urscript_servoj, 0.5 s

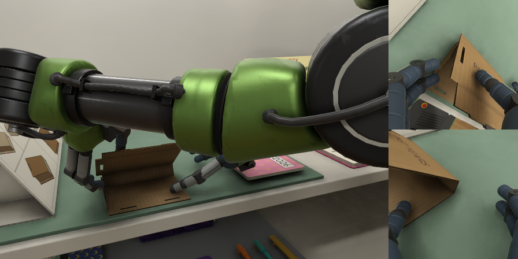R joints -37 8 66 67 -48 18, 502 207 30, 65 58 -49, 71 -69 12, 118, tips 0 -69 146, 12 67 146, -12 67 146. L joints 43 -1 94 65 -91 74, 485 380 75, 45 -18 -87, 43 -81 39, 48, tips 0 39 145, 12 -26 146, -12 -26 146. Torso joints 697. Base. Camera -37 465 300, 85 -43 -29, -46 -89 -2
servoj([-0.6482, 0.1456, 1.1594, 1.1772, -0.8418, 0.3126]) # right
rq_move(15) # right
set_thumb([0.000, -0.069, 0.146]) # right
set_index([0.012, 0.067, 0.146]) # right
set_middle([-0.012, 0.067, 0.146]) # right
servoj([0.7533, -0.0168, 1.6351, 1.1382, -1.5870, 1.2921]) # left
rq_move(158) # left
set_thumb([0.000, 0.039, 0.145]) # left
set_index([0.012, -0.026, 0.146]) # left
set_middle([-0.012, -0.026, 0.146]) # left
set_torso([0.697])
set_base([0.000, 0.000, 0.0000])

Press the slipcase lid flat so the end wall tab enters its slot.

servoj([-0.6643, 0.1487, 1.1418, 1.1213, -0.8103, 0.3268]) # right
rq_move(19) # right
set_thumb([0.000, -0.067, 0.147]) # right
servoj([0.7812, 0.0027, 1.5446, 1.1415, -1.6297, 1.1626]) # left
rq_move(161) # left
set_thumb([0.000, 0.035, 0.145]) # left
set_index([0.012, -0.027, 0.146]) # left
set_middle([-0.012, -0.028, 0.146]) # left
set_base([0.000, 0.000, -0.0003])
